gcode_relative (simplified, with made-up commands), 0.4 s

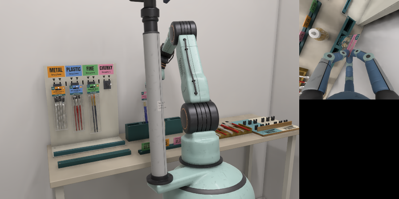R 513 -66 1162, 8 37 -92, 100 -6 7, 0, tips 0 -7 146, 6 5 146, -6 4 145. Base. Camera -741 577 1410, 87 -44 -20, -46 -89 -1

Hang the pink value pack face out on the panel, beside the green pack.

G91 G1 X-36.3 Y9.2 Z58.5 A-0.2 B-2.0 C-0.6 S0.0
